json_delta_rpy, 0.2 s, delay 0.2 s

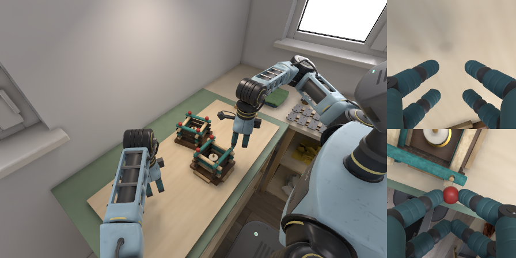R 348 -82 163, 0 0 -100, 38 -92 0, 12, tips 19 -15 130, 19 13 131, -19 5 128, -19 -7 128. L 492 224 107, -1 -1 -100, 89 -46 0, 26, tips 18 21 132, 19 -21 131, -19 -20 131, -19 21 131. Base. Camera 174 390 681, 47 -56 -69, -77 -64 -1

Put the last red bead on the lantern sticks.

{"right": {"grip": 0.00}, "left": {"position": {"x": 8.5, "y": 31.7, "z": -9.0}, "rotation": {"roll": 0.1, "pitch": 0.2, "yaw": 5.2}}}
